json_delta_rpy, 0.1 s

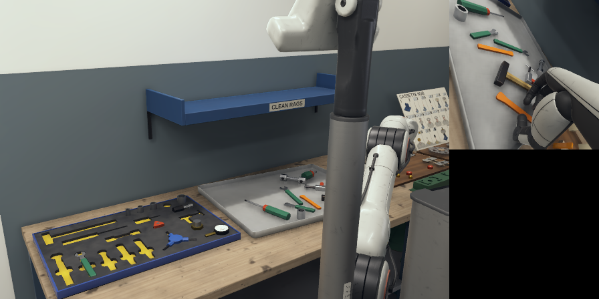R 612 -476 835, 12 -9 -99, 77 63 3, 12, tips 24 43 155, 25 91 157, 9 62 105, -14 57 94, -31 55 85. Base. Camera -508 545 1436, 87 -39 -29, -41 -91 -1

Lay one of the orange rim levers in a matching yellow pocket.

{"arm": {"position": {"x": 0.1, "y": 0.0, "z": -3.2}, "grip": 0.06}}
